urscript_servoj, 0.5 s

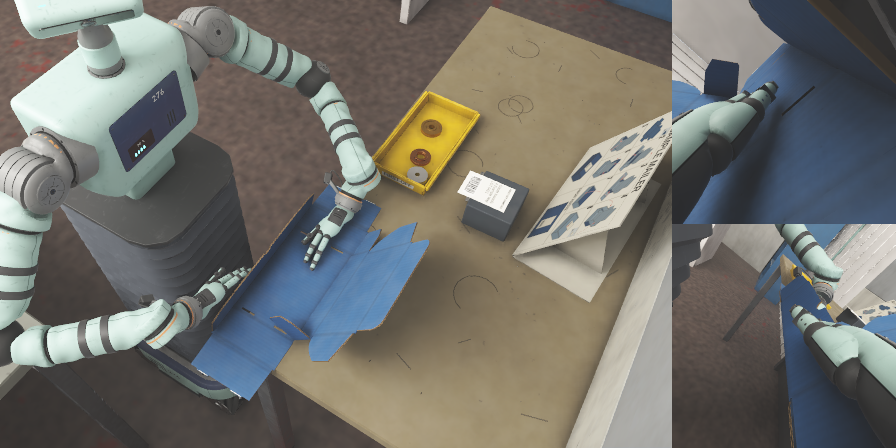R joints 7 52 -27 121 101 -62 -24, 304 -145 912, -3 30 -95, 28 92 28, 25, tips 47 87 62, 22 121 81, 10 130 84. L joints 31 43 -45 88 120 -63 -49, 406 108 865, -6 -31 -95, -9 95 -30, 25, tips 46 -87 62, 23 -120 81, 1 -130 85. Torso joints 329. Base. Camera 816 -519 2063, -29 48 -83, 85 52 0
servoj([0.1175, 0.9094, -0.4799, 2.1194, 1.7645, -1.0806, -0.4214]) # right
rq_move(174) # right
set_thumb([0.047, 0.087, 0.062]) # right
set_index([0.022, 0.121, 0.081]) # right
set_middle([0.010, 0.130, 0.084]) # right
servoj([0.5478, 0.7484, -0.7808, 1.5436, 2.0896, -1.1015, -0.8575]) # left
rq_move(176) # left
set_thumb([0.046, -0.087, 0.062]) # left
set_index([0.023, -0.120, 0.081]) # left
set_middle([0.001, -0.130, 0.085]) # left
set_torso([0.329])
set_base([0.000, 0.000, 0.0000])

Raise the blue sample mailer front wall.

servoj([0.2021, 0.8944, -0.5201, 2.0469, 1.7482, -1.1207, -0.4064]) # right
rq_move(172) # right
set_middle([0.001, 0.130, 0.083]) # right
servoj([0.5699, 0.7495, -0.8193, 1.5335, 2.0420, -1.1030, -0.8044]) # left
rq_move(223) # left
set_index([0.023, -0.119, 0.082]) # left
set_middle([0.001, -0.098, 0.107]) # left
set_base([0.000, 0.000, 0.0002])
